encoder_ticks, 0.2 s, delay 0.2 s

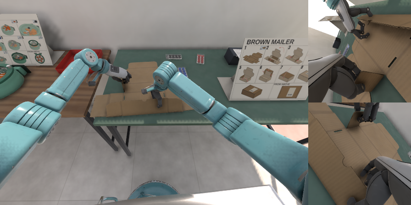R joints 56 10 -49 86 29 -93 35, 535 -52 20, -29 -6 -96, 93 21 -30, 40, tips 15 9 116, 15 85 117, 6 44 74. L joints 68 15 -40 53 70 -66 -79, 675 121 53, 38 1 -93, -4 100 0, 0, tips 11 -40 122, 22 -54 120, 4 -55 114. Torso joints 248. Base. Camera 164 -7 511, 60 -5 -80, -9 -100 0
2683,2163,1493,3026,2379,988,2450,40,15,9,116,15,85,117,6,44,74,2819,2222,1592,2655,2848,1293,1144,0,11,-40,122,22,-54,120,4,-55,114,248,0,0,2048

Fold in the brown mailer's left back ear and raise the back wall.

2680,2157,1488,3004,2385,991,2443,42,14,11,115,16,95,118,6,44,74,2820,2224,1591,2662,2848,1286,1153,0,16,-54,116,20,-44,114,4,-48,111,247,0,0,2048
